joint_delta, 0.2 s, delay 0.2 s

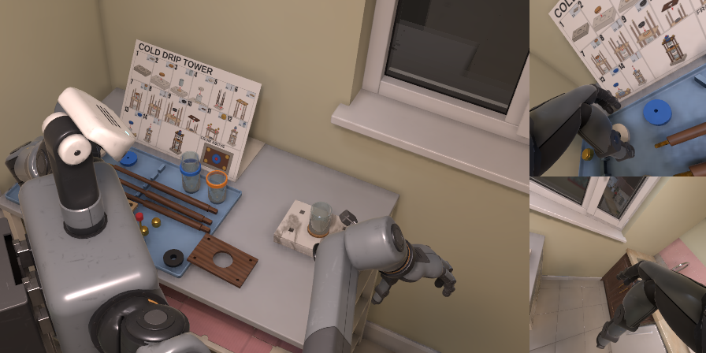R joints 79 94 -65 133 75 -69 64, 542 -224 1279, 0 0 -100, 100 0 0, 96, tips 17 -13 122, 29 106 123, 6 107 125, -18 107 121. L joints -21 46 28 57 59 -34 -5, 219 799 840, 1 -1 -100, -67 -74 0, 72, tips 17 -2 124, 28 -90 125, 6 -91 125, -13 -40 67. Torso joints 809. Base. Camera -14 -780 2315, 30 62 -72, 91 -40 3

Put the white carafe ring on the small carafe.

R500501500501501500500500 L567531494352577524393501t500500500i500500500m500500500r500500500 B500500500
